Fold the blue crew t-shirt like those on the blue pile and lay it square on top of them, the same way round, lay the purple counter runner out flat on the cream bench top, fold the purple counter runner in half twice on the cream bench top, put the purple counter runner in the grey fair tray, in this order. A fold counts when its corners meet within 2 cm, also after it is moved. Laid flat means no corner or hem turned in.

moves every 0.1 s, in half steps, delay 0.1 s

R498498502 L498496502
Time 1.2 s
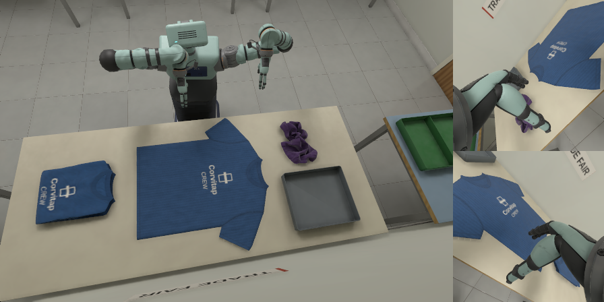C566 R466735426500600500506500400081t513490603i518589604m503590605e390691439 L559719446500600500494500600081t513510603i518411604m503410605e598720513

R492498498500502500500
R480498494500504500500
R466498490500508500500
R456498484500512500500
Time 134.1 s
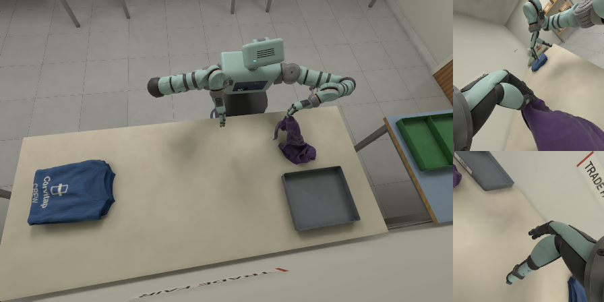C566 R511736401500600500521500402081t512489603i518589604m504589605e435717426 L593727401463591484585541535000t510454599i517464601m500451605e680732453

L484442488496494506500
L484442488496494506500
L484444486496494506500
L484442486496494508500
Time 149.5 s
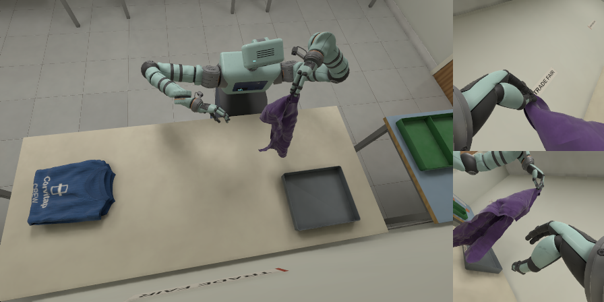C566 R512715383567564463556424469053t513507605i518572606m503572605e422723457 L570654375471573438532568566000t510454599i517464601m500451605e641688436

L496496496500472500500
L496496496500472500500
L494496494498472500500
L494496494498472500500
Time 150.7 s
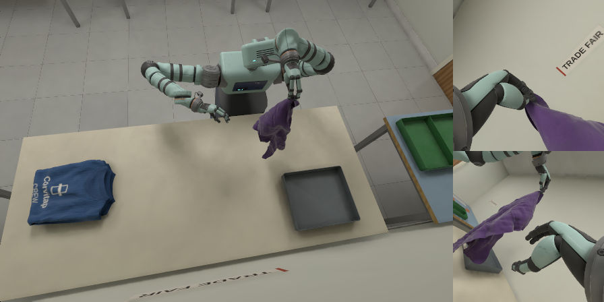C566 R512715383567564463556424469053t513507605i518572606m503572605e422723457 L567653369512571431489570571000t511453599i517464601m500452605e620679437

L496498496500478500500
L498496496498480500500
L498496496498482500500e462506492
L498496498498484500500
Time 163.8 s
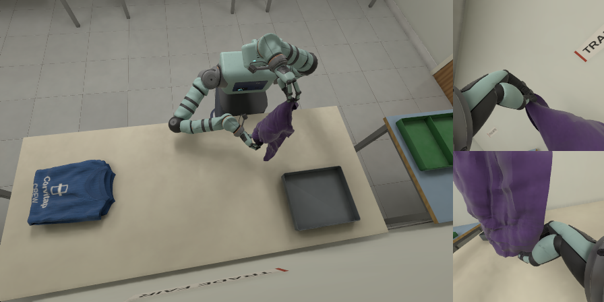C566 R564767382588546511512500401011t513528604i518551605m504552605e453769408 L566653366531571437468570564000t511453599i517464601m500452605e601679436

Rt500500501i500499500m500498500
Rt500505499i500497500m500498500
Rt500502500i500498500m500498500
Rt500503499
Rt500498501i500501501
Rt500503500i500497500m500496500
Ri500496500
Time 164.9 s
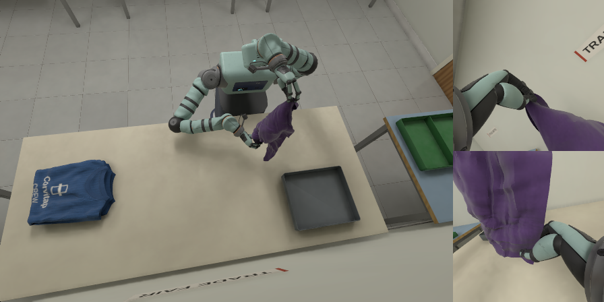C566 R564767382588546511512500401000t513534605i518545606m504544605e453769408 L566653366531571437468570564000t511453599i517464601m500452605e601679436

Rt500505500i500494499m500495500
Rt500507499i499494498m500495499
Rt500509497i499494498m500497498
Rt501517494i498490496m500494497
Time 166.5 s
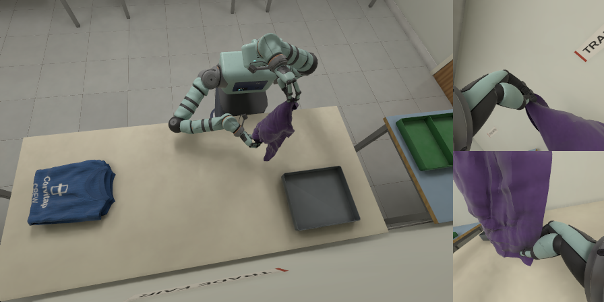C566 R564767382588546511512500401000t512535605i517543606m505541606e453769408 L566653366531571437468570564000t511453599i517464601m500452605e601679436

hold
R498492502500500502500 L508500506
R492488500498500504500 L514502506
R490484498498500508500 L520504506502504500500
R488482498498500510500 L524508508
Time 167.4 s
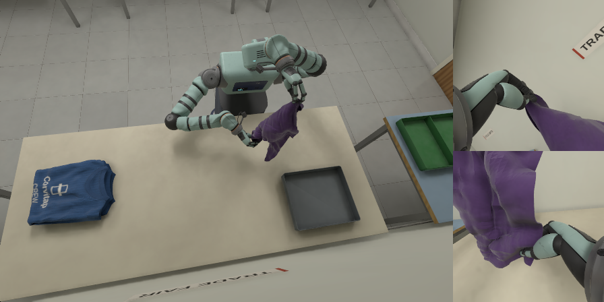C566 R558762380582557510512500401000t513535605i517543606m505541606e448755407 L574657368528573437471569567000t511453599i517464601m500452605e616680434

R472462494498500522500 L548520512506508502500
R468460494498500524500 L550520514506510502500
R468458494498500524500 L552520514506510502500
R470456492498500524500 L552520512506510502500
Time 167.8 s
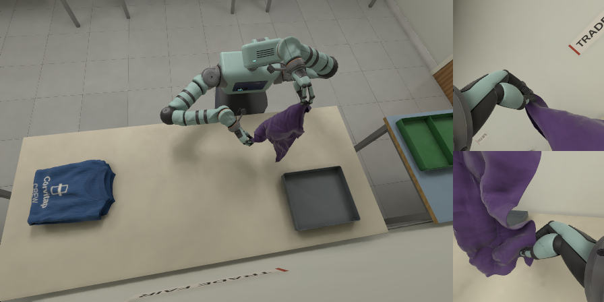C566 R552756378573568509512500401000t513535605i517543606m505541606e446745408 L582661370523575438475566571000t511453599i517464601m500452605e627682435

R472454492496500524500 L552522512508510502500
R476454494496500524500 L552522512508510502500
R480454496494500524500 L550522514506512502500
R482452496490502524500 L550524512506510502500
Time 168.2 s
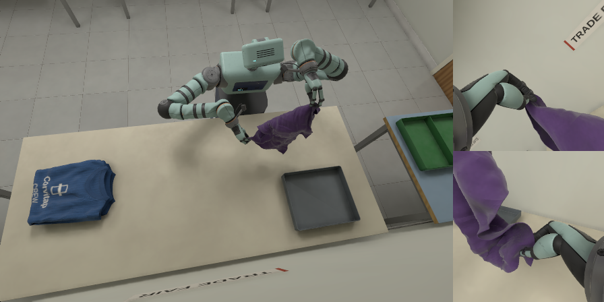C566 R545746376558581506512500401000t513535605i517543606m505541606e446731409 L595667372516579440481562576000t511453599i517464601m500452605e644689437

R484448498488502522500 L548524512506510502500
R486448498488502520500 L544526512506510502500
R490446496488502520500 L542530512508510502500
R492446496488502522500 L540532512510512502500
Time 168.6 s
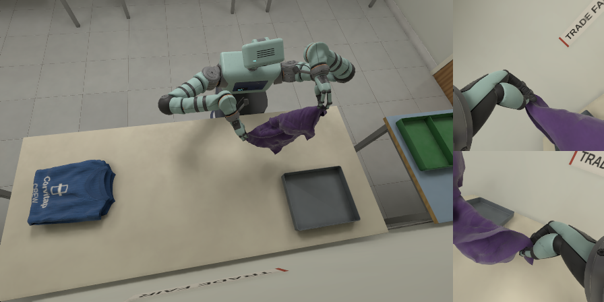C566 R541737375546589499511494401000t513535605i517543606m505541606e448724409 L603673374511581442486559579000t511453599i517464601m500452605e653693440

R492446498488502522500 L540532510512512500500
R494446498488502520500 L538534510514512500500
R492446498488502520500 L534536510514514500500
R492446498488502522500 L532538508514514500500
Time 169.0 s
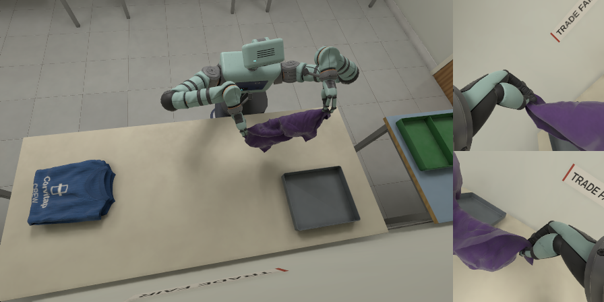C566 R538724373529595489511486402000t513535605i517543606m505541606e455713408 L613682376505586449494551586000t511453599i517464601m500452605e664702445

R494446498488502522500 L532540508514514500500
R496446498486502520500 L530542510514514500500
R502444498486502520500 L528542510514512500500
R506444498488500520500 L528542508514512500500
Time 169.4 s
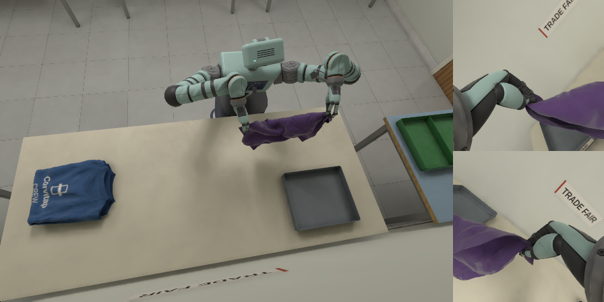C566 R537712372513597480513478403000t513535605i517543606m505541606e461704409 L620692378500591458504542591000t511453599i517464601m500452605e671708451

R508444498486498514500 L526542506514514498500
R512444500484498506500 L520544506516514498500
R516442500484496498500 L514544506516514500500
R518440500482496496500 L510542506514514500500
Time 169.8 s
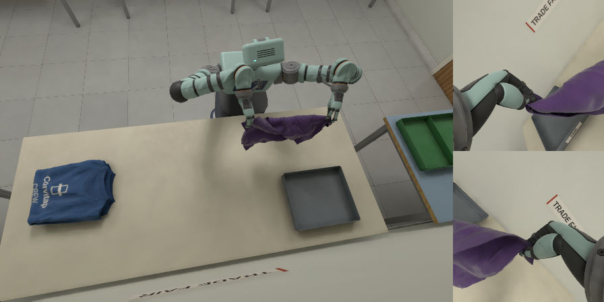C566 R539700371505595470516469406000t513535605i517543606m505541606e467699409 L625703380497595469513531594000t511453599i517464601m500452605e675713455

R522440500482494496500 L504544506510514500500
R528438502482494496500e534496488 L500546506506516498500
R530438502482494496500 L496544506506518498500
R530440500482494496500 L492544504504520498500
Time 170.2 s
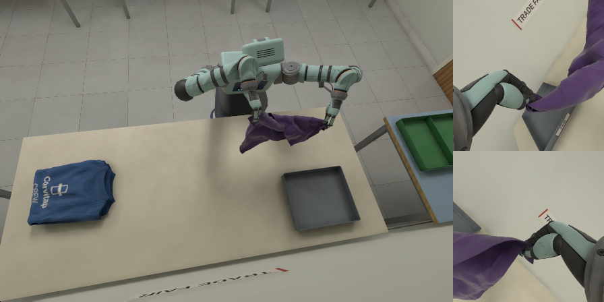C566 R545687370510590458519457412000t513535605i517543605m505541606e474696408 L626714381494597476525525594000t511453599i517464601m500452605e678717459

R530440500482494494500 L486546502504520498500
R528440500482494494500 L480546504504518498500
R528438500482494496500 L476546502504518500500
R528440500482496496500 L476544502504520500500
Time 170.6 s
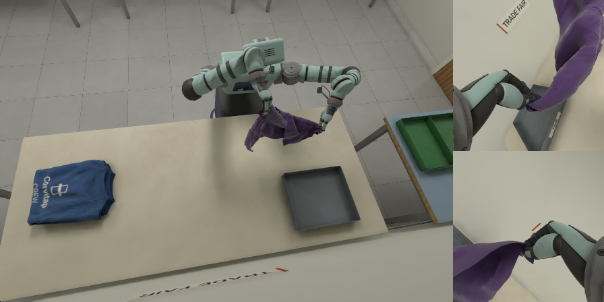C566 R553674369515584448521446419000t513535605i517542605m505541606e482693408 L623725381492598480538522590000t511453599i517464601m500452605e679720460

R526444500482496496500 L478542502504518498500
R524448502484494496500 L478538502502516498500
R520454502486494496500 L480532502502514500500
R516460502488496496500 L482528502502512500500
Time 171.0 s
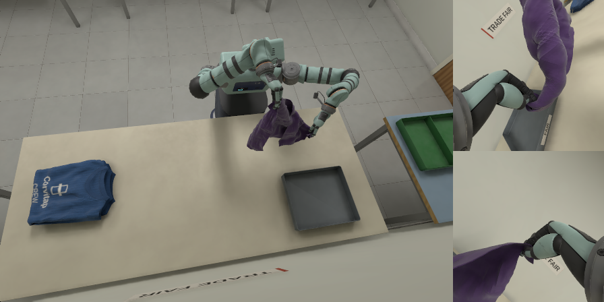C566 R558663368518578440523437426000t513535605i517542605m505541606e487691409 L619733381491598483549519585000t511453599i517464601m500452605e680723459

R514466502490498496500 L484524502502512498500
R512472502490498498500 L488518502502510498500
R508478502492498498500 L490514502502506500500
R504482502494498498500 L492508502502504500500
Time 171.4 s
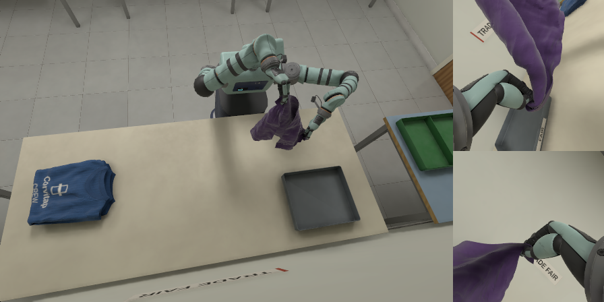C566 R563655368522572434523431432000t513535605i517542605m505541605e492689410 L616740381490598486557517580000t511453599i517464601m500452605e680725457

R500488502 L494502502
L496498502500502500500
hold
hold
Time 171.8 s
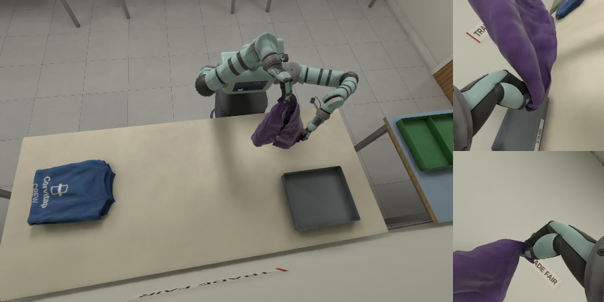C566 R563654368522571433523429433000t513535605i517542605m505541605e493689410 L615741381490599487558517579000t511453599i517464601m500452605e680726457

hold
hold
L496498502
R494498502 L494496502
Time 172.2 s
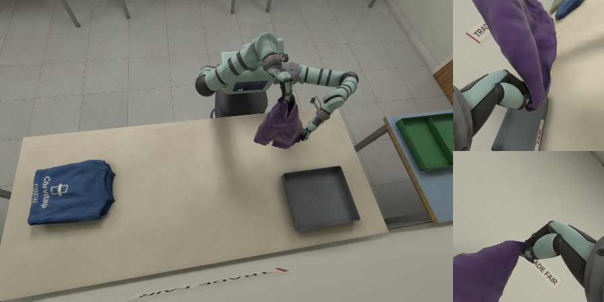C566 R563654368522571433523429433000t513535605i517542605m505541605e493689410 L615741381490599487558517579000t511453599i517464601m500452605e680726457

R492498502 L494496502
hold
R496496504
hold
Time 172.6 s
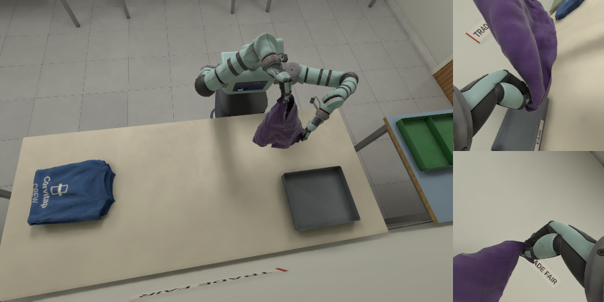C566 R563654368522571433523429433000t513535605i517542605m505541605e492689410 L615741381490599487558517579000t511453599i517464601m500452605e680726456

hold
hold
hold
hold
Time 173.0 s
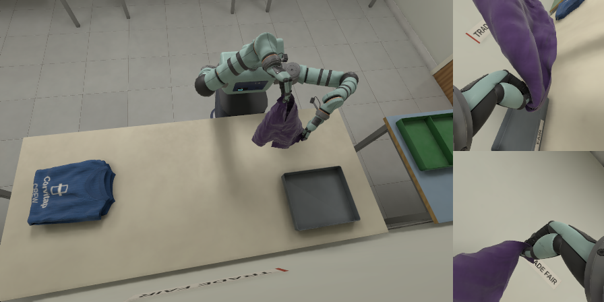C566 R563654368522571433523429433000t513535605i517542605m505541605e492689410 L615741381490599487558517579000t511453599i517464601m500452605e680726456

hold
hold
hold
L498496502498500500500t506483489
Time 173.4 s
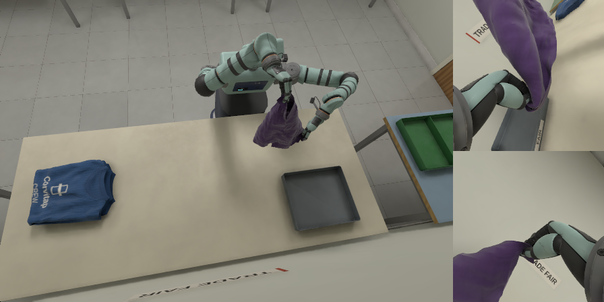C566 R563654368522571433523429433000t513535605i517542605m505541605e492689410 L615741381490599487558517579000t511453599i517464601m500452605e680726456

Lt505489493i499507496m504510495
L500496502t503505501i500495501m503503498
Lt501515505i501489504m502500500
L500496502498500502500t501524506i501483505m501493500
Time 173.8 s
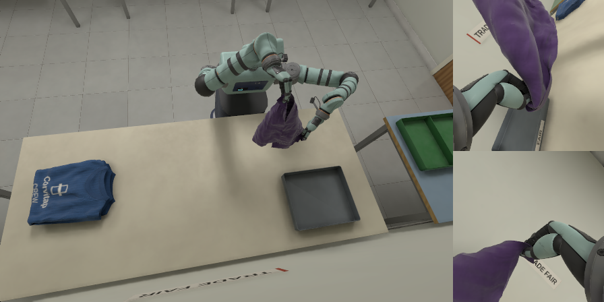C566 R563654368522571433523429433000t513535605i517542605m505541605e492689410 L615741381490598486558518579000t512454598i517464600m502452605e680726457

L500496502t501524507i501486505m501497500
L500496504t503530506i501483504m502493499
L500496504498500500500t502512502i499494501m501499500
L500496502t500505500i499492500m500495500
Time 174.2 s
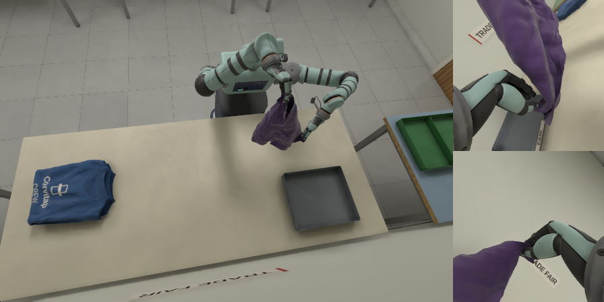C566 R563654368522571433523429433000t513535605i517542605m505541605e492689410 L615741381489598485558519579021t513480605i518448605m504445605e680726458

Lt500497500i500497500m500499500
L500496502498500502500t500503500i500492500m500493500
L500494504t500500499i500498500m500498500
L504494506496500502500t500505500i500494500m500494500
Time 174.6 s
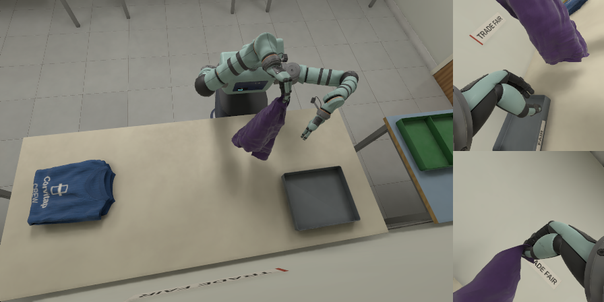C566 R563654368522571433523429433000t513535605i517542605m505541605e492689410 L616741381488598484558521579028t513481605i518441605m504440605e681726459

L510492508494502504500t500501500i500499500m500499500
L520488514492504506500t500505500i500495500m500495500
L526486516490506510500t500502500i500498500m500498500
L526486518488508512500t500505500i500495500m500495500
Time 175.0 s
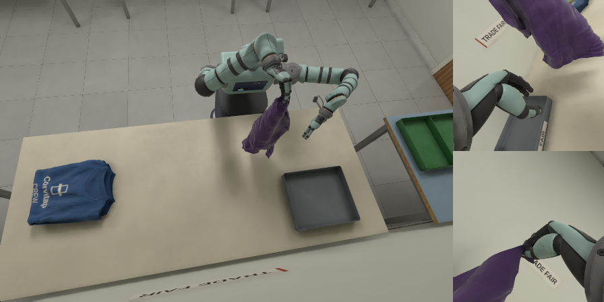C566 R563654368523571433523429433000t513535605i517542605m505541605e492689410 L619739383483596479559527576035t513485605i518437605m504436605e682724467

L526484518486506510500t500502500i500498500m500499500
L528484516488506510500t500504500i500496500m500496500
L528486516488506510500t500502500i500498500m500498500
L526486516488506510500t500504500i500496500m500496500
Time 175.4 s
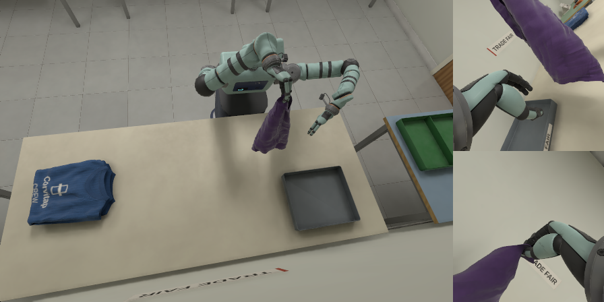C566 R563654368523571433523429433000t513535605i517542605m505541605e492689410 L625736386474592471560539570043t513488605i518433605m504433605e682719480

L526486516488506510500t500502500i500498500m500498500
L522488514490506508500t500503500i500497500m500497500
L516490510492504506500e502504512
Li500499500
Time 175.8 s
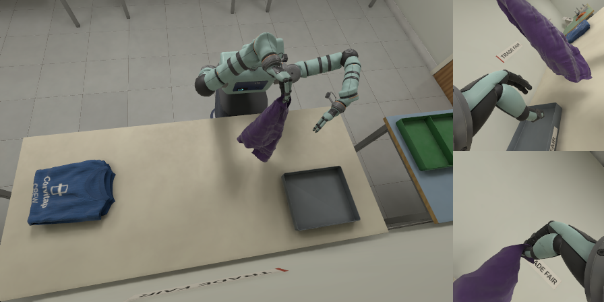C566 R563654368522571433523429433000t513535605i517542605m505541605e492689410 L630734388467588465559548565048t513491605i518430605m504430605e680715487

R498498502
hold
hold
hold
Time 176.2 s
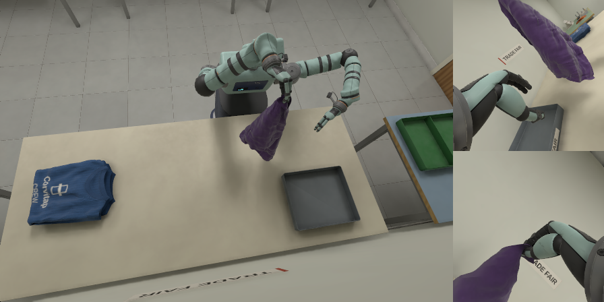C566 R563654368522571433523429433000t513535605i517542605m505541605e492689410 L631734388466587464559550563050t513492605i518429605m504429605e681716487

hold
hold
hold
hold
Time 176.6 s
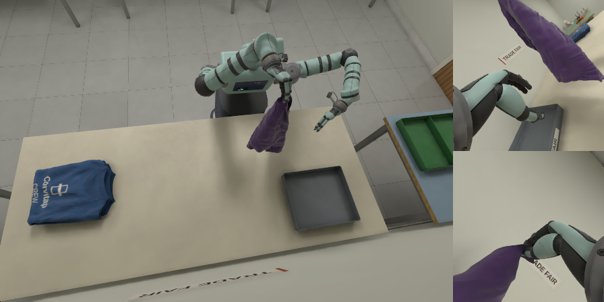C566 R563654368522571433523429433000t513535605i517542605m505541605e492689410 L631734388466587464559550563050t513492605i518429605m504429605e681716487

hold
hold
hold
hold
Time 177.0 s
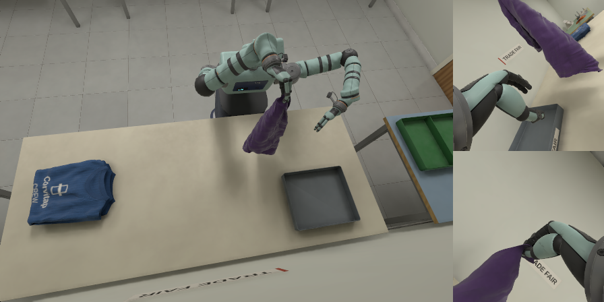C566 R563654368522571433523429433000t513535605i517542605m505541605e492689410 L631734388466587464559550563050t513492605i518429605m504429605e681716487

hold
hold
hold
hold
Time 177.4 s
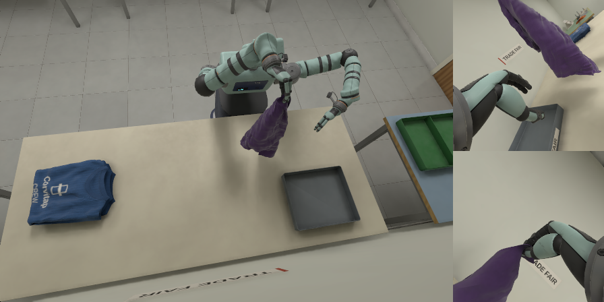C566 R563654368522571433523429433000t513535605i517542605m505541605e492689410 L631734388466587464559550563050t513492605i518429605m504429605e681716487

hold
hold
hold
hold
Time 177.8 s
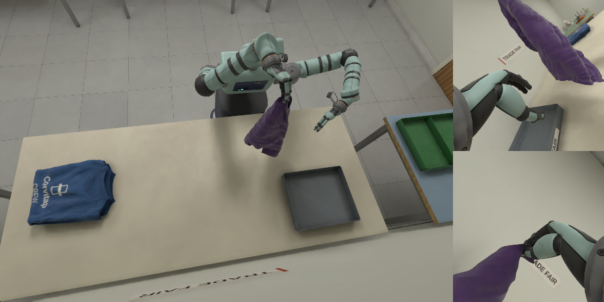C566 R563654368522571433523429433000t513535605i517542605m505541605e492689410 L631734388466587464559550563050t513492605i518429605m504429605e681716487

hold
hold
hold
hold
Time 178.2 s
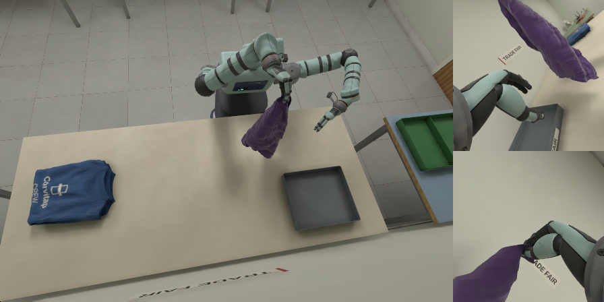C566 R563654368522571433523429433000t513535605i517542605m505541605e492689410 L631734388466587464559550563050t513492605i518429605m504429605e681716487

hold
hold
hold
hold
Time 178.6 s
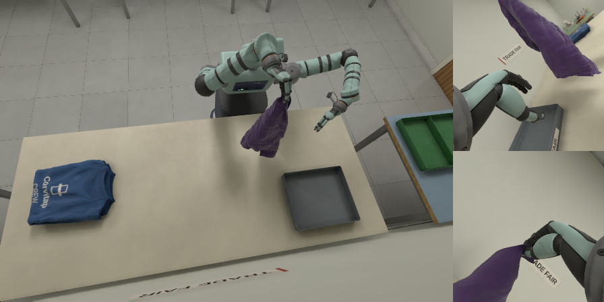C566 R563654368522571433523429433000t513535605i517542605m505541605e492689410 L631734388466587464559550563050t513492605i518429605m504429605e681716487

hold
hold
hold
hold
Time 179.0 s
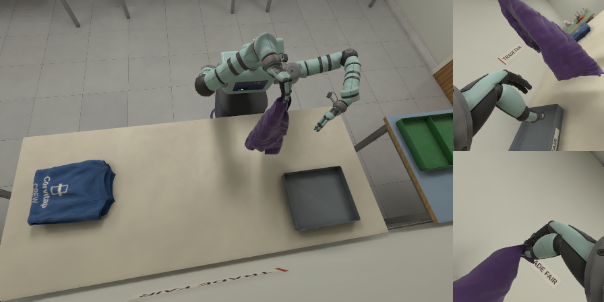C566 R563654368522571433523429433000t513535605i517542605m505541605e492689410 L631734388466587464559550563050t513492605i518429605m504429605e681716487

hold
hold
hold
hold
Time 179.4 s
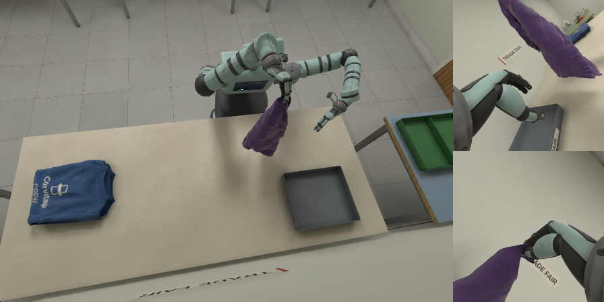C566 R563654368522571433523429433000t513535605i517542605m505541605e492689410 L631734388466587464559550563050t513492605i518429605m504429605e681716487

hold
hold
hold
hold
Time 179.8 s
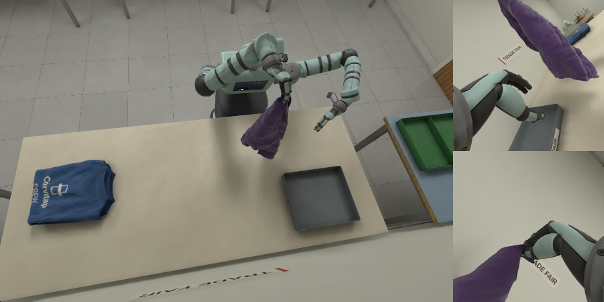C566 R563654368522571433523429433000t513535605i517542605m505541605e492689410 L631734388466587464559550563050t513492605i518429605m504429605e681716487

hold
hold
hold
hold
